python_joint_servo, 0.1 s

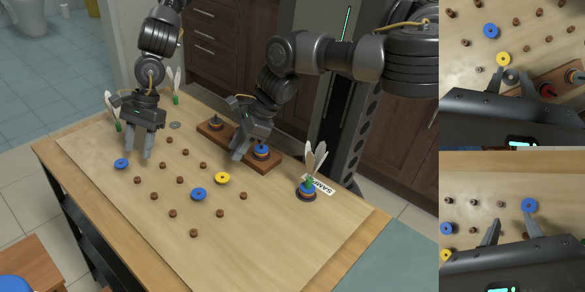R joints 100 4 -120 61 -48 7 -48, 727 -60 69, 38 17 -91, 38 -92 -1, 50. L joints 102 26 -105 116 -63 -17 -32, 542 112 89, 37 -21 -90, -50 -87 0, 36. Torso joints 616. Base. Camera 969 605 648, -47 -61 -64, -80 61 0
right.servo_j([1.748, 0.065, -2.098, 1.071, -0.841, 0.125, -0.832])
right.gripper.move(0.050)
left.servo_j([1.773, 0.452, -1.838, 2.019, -1.102, -0.290, -0.565])
left.gripper.move(0.036)
torso.move(0.616)
base.move(0.000, 0.000, 0.000)

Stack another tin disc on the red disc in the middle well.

right.servo_j([1.710, 0.015, -2.133, 0.861, -0.853, 0.196, -0.854])
left.servo_j([1.799, 0.305, -1.812, 2.114, -1.179, -0.317, -0.315])
left.gripper.move(0.032)
